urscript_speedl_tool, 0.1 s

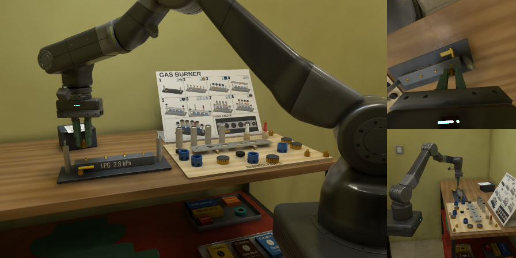R -307 229 789, 0 100 0, -100 0 -5, 15. Base. Camera 325, 0 24 97, 100 1 0

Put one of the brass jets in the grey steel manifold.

speedl(in_tool([0.003, 0.003, 0.068, 0.00, 0.00, 0.00]), a=5)
rq_move(233)
set_base([0.000, 0.000, 0.00])
